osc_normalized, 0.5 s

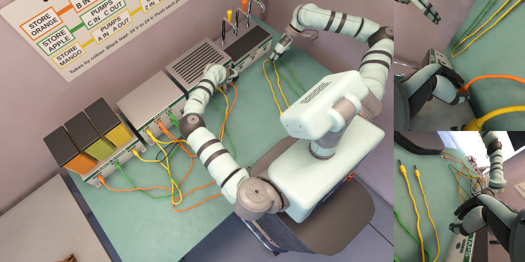R 452 -301 147, 11 1 -99, 1 100 2, 20, tips 12 23 104, 18 55 105, 4 55 105. L 545 -119 49, 12 -1 -99, 1 100 -1, 24, tips 12 -21 104, 18 -58 105, 4 -57 105. Base. Camera 49 362 1104, 36 -17 -92, -64 -76 -10

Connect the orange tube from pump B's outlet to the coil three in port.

[-0.002, -0.001, 0.001, 0.000, 0.000, 0.000, 0.51, 0.000, 0.000, 0.000, 0.000, 0.000, 0.000, 0.000, 0.000, 0.000, -0.065, -0.005, 0.007, 0.000, 0.000, 0.000, 0.47, 0.017, -0.018, 0.004, 0.000, 0.012, -0.001, 0.000, 0.000, 0.000, 0.000, 0.000, 0.000]
